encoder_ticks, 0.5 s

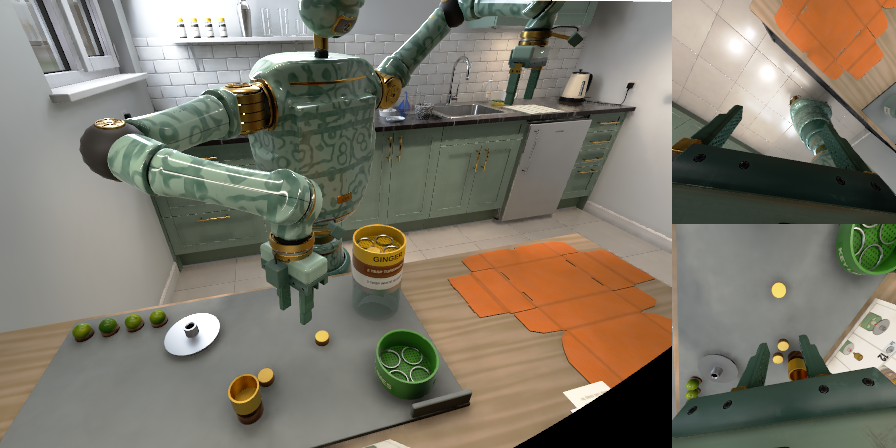R joints 94 68 -100 109 -128 98 -88, 437 -371 964, 2 -8 -100, 99 17 1, 42. L joints -8 135 18 96 164 -102 49, 424 392 1232, 0 0 -100, 0 -100 0, 110. Torso joints 357. Base. Camera 781 -557 1366, -66 55 -51, 64 77 -2
3119,2821,914,3287,587,3160,1052,42,1952,3582,2253,3143,3915,893,2603,110,357,0,0,2048

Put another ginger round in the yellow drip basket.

3035,2892,926,3151,683,3023,951,42,1952,3582,2253,3143,3915,893,2603,110,357,0,0,2048
